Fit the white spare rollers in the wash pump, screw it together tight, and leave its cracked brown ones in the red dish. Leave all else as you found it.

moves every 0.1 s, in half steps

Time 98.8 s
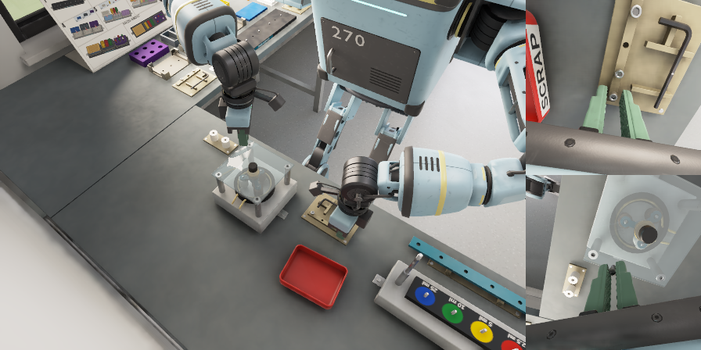C553 R483658394499600501493500400009e447589459 L545696351501600500561499579019e618621340

hold
L500498500
L500490500
R504500495500502500500 L499478498
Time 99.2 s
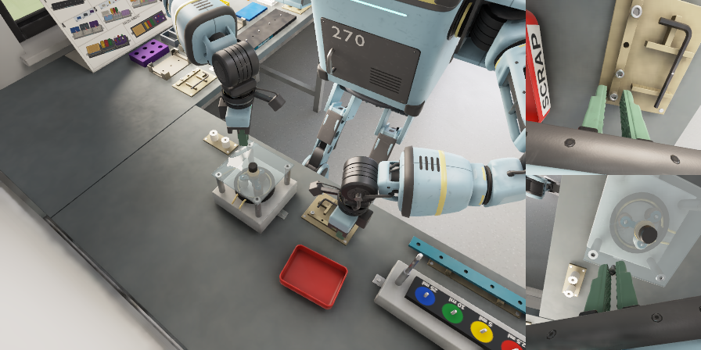C553 R483658394499600501493500400009e447589459 L545695351501600500561499579018e618621340

R533500473500512500500 L497462495
R563502448500520500500e539496433 L494450485
R579504435500524500500e553496421 L485442460e493466492
R580502434500524500500 L476440438e486464494
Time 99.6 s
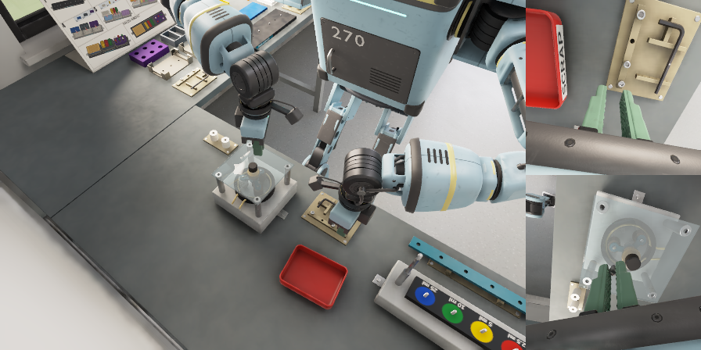C553 R495658385499600501480501402009e454588447 L543685346501600500561500579018e618616339

R578502438498524501500 L467438431e478466496
R574506440497524499500 L467438431
R572516443497524499500 L467438429
R570528449500524500500 L468438428
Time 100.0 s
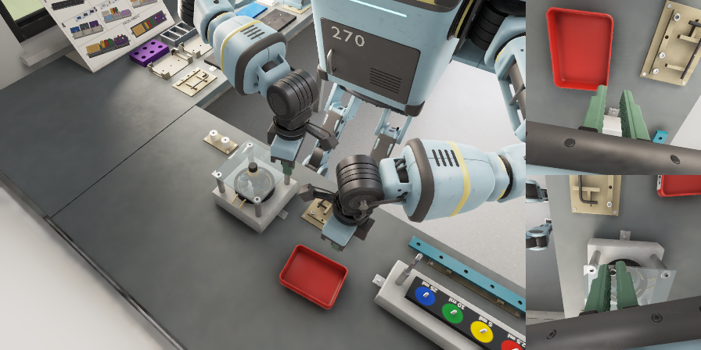C553 R511660371499600500462500407009e468590432 L536671330501600500561499579018e612609338

R565544456500524500500 L469440430
R560558463497524499500 L469442435
R555570471497524499500 L481464460
R550576475498522501500
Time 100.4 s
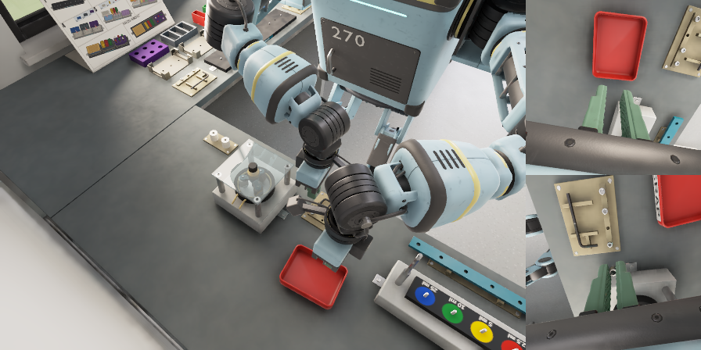C553 R525672363499600500446500416009e482599422 L530660318501600501561499579018e604604339

R538570482500516500500 L502500499
R526562488500510500500 L502500499
R511554494
R502546499
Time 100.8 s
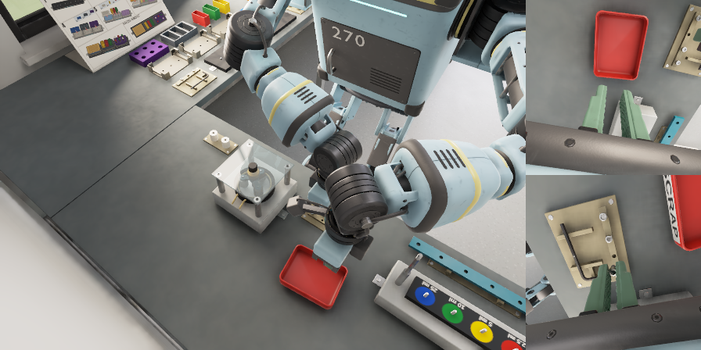C553 R531687360498600501439499421009e490608419 L531660317501600500561499579018e604604339

R500526500
R500510500
hold
hold
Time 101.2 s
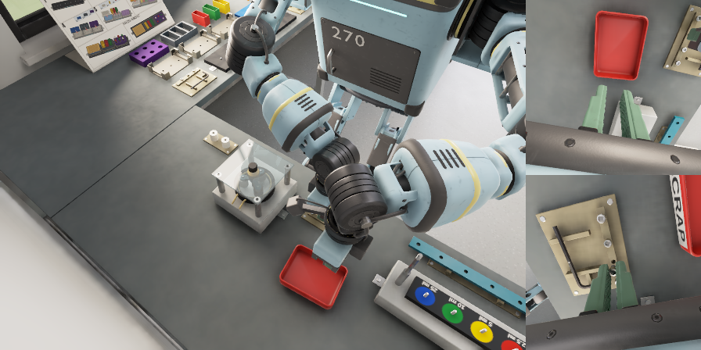C553 R530690360498600500439499421009e490610419 L531660317501600500561500579018e604604339

R500498500
hold
hold
hold
R501512497
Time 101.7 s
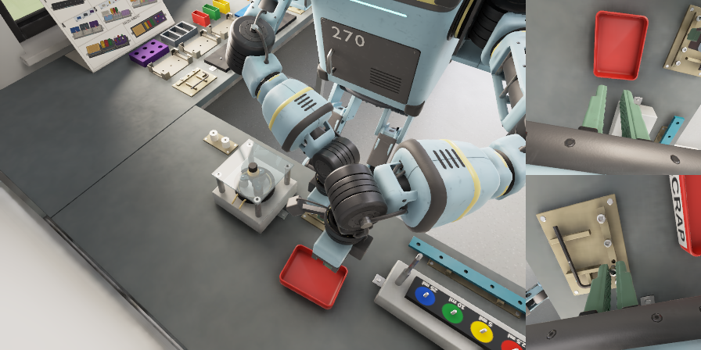C553 R530690360498600500439499421009e490610419 L531660317501600500561499579018e604604339

R501522497
R500520500
R497512504
R497506504
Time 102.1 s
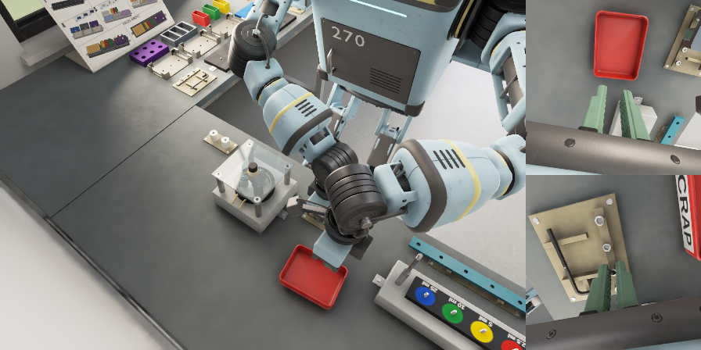C553 R530694360498600500439499421009e491612419 L531660317501600500561499579018e604604339

R500504500
hold
hold
hold
R500504500
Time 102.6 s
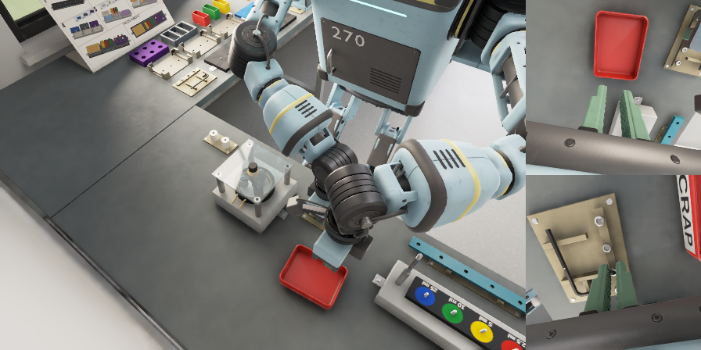C553 R530695360498600500439499421009e491613419 L531660317501600500561499579018e604604339

R500506500500502500510
hold
hold
hold
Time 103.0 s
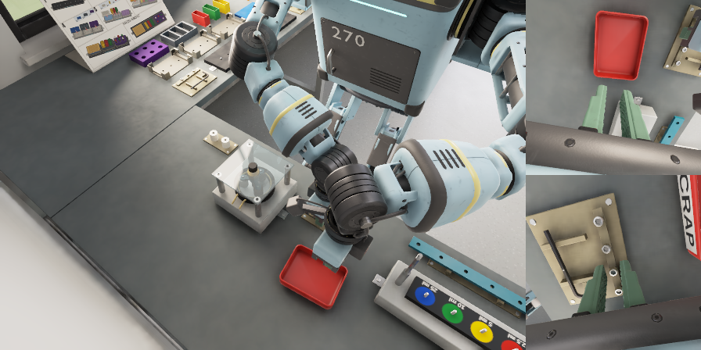C553 R530695360498600500438499421019e492613419 L531660317501600500561499579018e604604339

hold
R500490500
R498478501
R496460502500504500500
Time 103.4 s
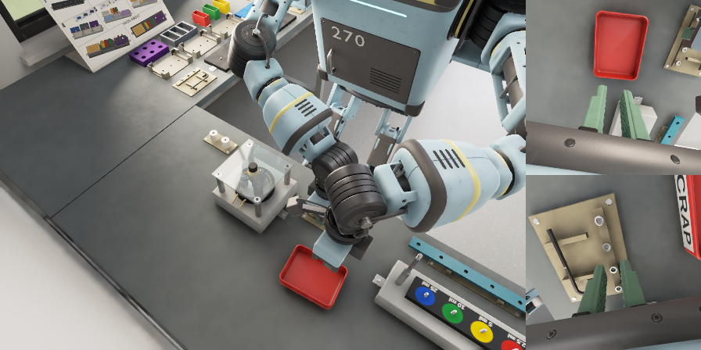C553 R530693360498600500438499421019e491612419 L531660317501600500561499579018e604604339

R491446505500514500500
R476430511500534500500
R460420519500556500500e451438519
R455416522500566500500
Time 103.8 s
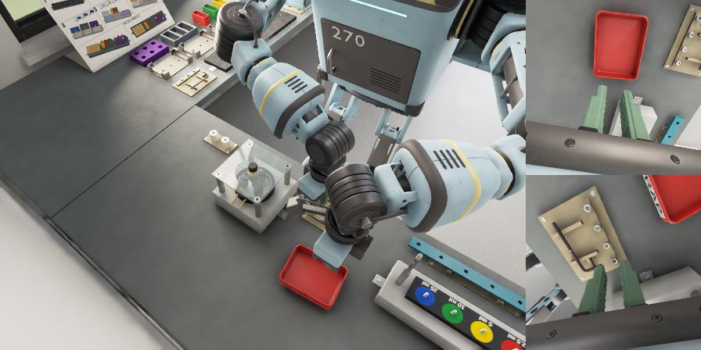C553 R525678362499600500420499439019e483601422 L531660317501600500561499579018e604604339

R453418523500566500517
R450428525500566500500
R443442529500566500500
R437462531502566499500
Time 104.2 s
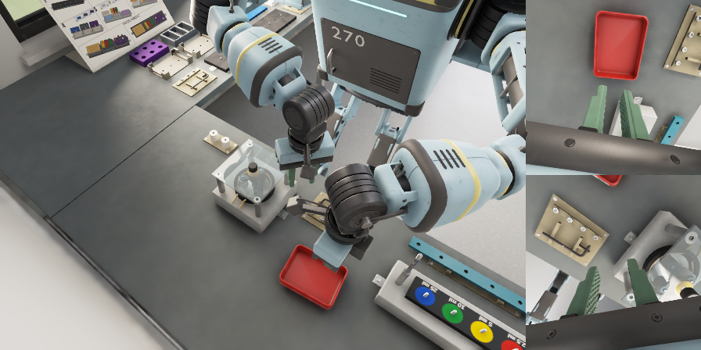C553 R514662368498600499401498486036e472590429 L531660317501600500561499579018e604604339

R433478532500566500500
R428490534500566500500
R422496537500566500500
R421500538502566499500e457484551
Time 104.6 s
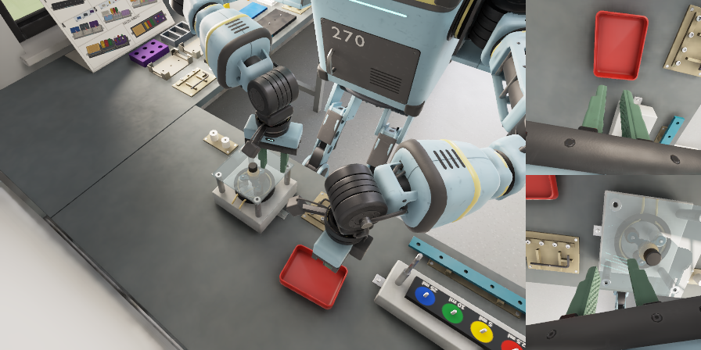C553 R498659376499600499407499536036e461586440 L531660317501600500561499579018e604604339

R426500535502560499500
R455500522500538500500
hold
hold
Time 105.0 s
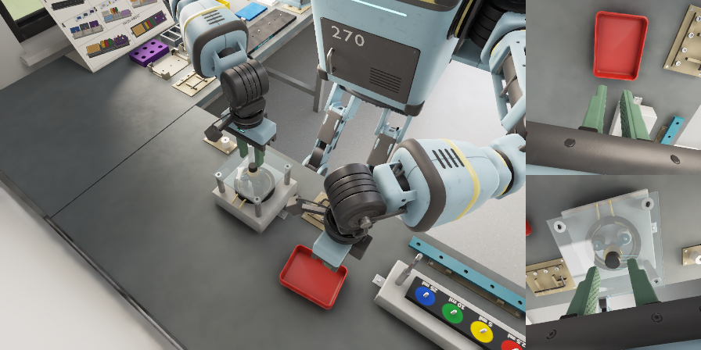C553 R488659381499600500422500562036e455584447 L530660318501600500561499579018e604604339

hold
R500522500
R500544500
R500542500
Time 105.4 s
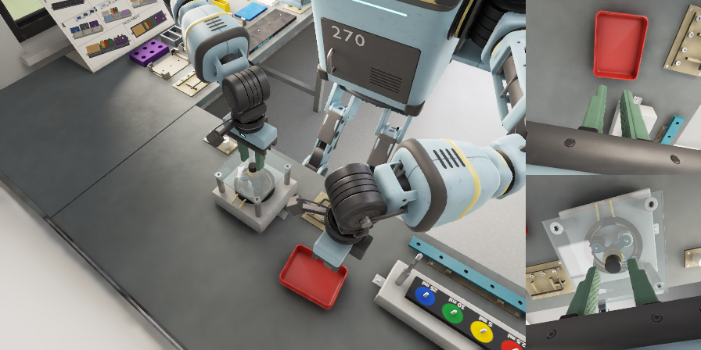C553 R488664381499600500421499562036e455587446 L531660318501600500561500579018e604604339

R500526500
R500512500
hold
hold
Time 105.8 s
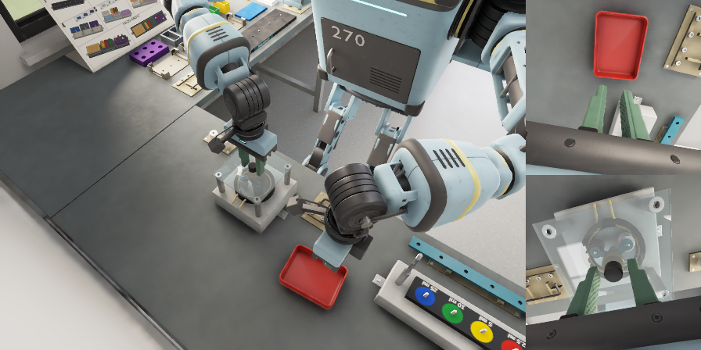C553 R488667381499600500421499562036e455589445 L531660317501600500561500579018e604604339

R500500500501500502464
hold
R500500500500500500500
hold
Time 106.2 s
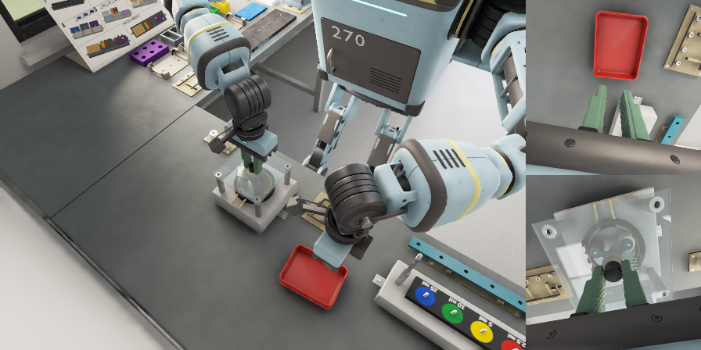C553 R488667381498600500421499562021e456589445 L531660317501600500561500579018e604604339

hold
hold
R500492500
R500482500
R497470499
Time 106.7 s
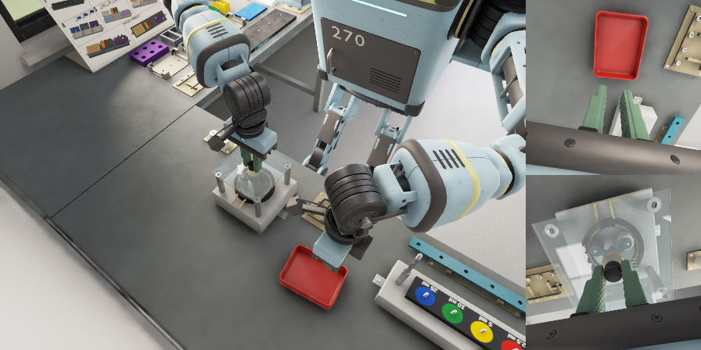C553 R488665381498600500421499562021e456588445 L531660317501600500561499579018e604604339

R489466501 L497500504501506502523
R460474506 L481500528501530502500
R430488513 L463502558500556500500e476496506
R413496515 L455502572499568498500e468494508
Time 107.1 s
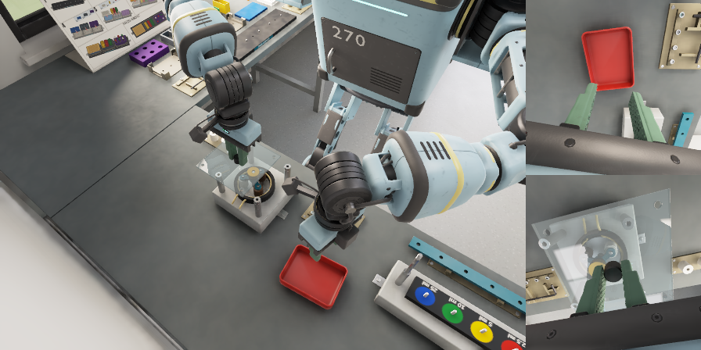C553 R477660382499600500421499562021e452586450 L525660326500600500581500559042e601604340

R410500514 L452500571498570501500e466498509
R411500516 L456502569500570500500e463502511
R413498515 L457502568500570500500e459500513
R412502513 L457502571500570500500e458500516
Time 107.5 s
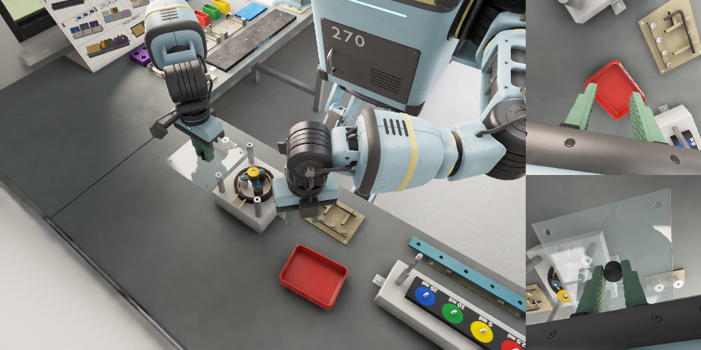C553 R458660386499600500421499562021e447588458 L515660341500600500600500508042e593604342

R414506512 L457500571500568500500e456500519
R423518512 L457502571500568500500e454502520
R433530511 L456502569500568500500e453502523
R448548510 L456502569502570499500e451502527
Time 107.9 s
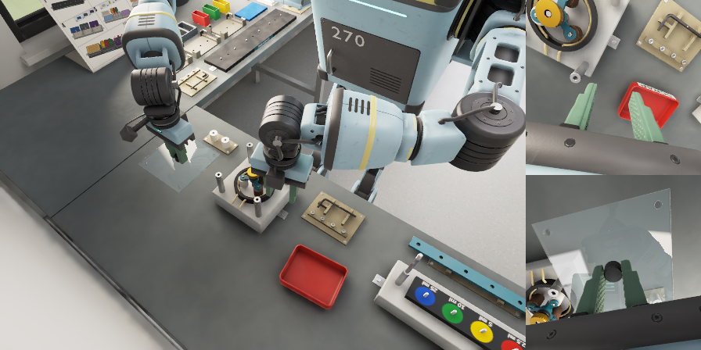C553 R442666388499600500421499562021e445592462 L505661357500600500590499457042e583604347

R455554506 L456498569500570500500e450498529
R465568507 L456502569500568500500e454500532
R471570504 L457502568501568502500e452500533
R476568502 L460504565501570502500
